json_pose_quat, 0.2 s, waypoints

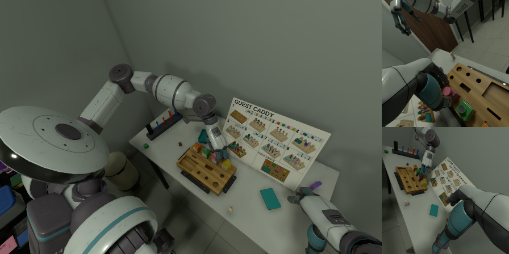R 454 -565 1065, 0 1 -100, 83 56 0, 119, tips 21 -14 152, 30 130 154, 6 130 155. L 590 -185 911, 1 2 -100, 37 93 2, 35, tips 22 -30 153, 34 -86 155, 9 -86 154. Camera 221 -454 1634, 45 50 -74, 63 -76 -13
{"right": {"position": [0.454, -0.565, 1.065], "rotation": [0.003, -0.471, -0.882, -0.002], "gripper": 0.119, "thumb": [0.021, -0.014, 0.152], "index": [0.030, 0.130, 0.154], "middle": [0.006, 0.130, 0.155]}, "left": {"position": [0.590, -0.185, 0.911], "rotation": [0.001, 0.189, 0.982, 0.011], "gripper": 0.035, "thumb": [0.022, -0.030, 0.153], "index": [0.034, -0.086, 0.155], "middle": [0.009, -0.086, 0.154]}}

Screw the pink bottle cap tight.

{"right": {"position": [0.453, -0.566, 1.064]}, "left": {"position": [0.588, -0.184, 0.911], "rotation": [0.003, 0.025, 1.000, 0.002], "gripper": 0.036}}
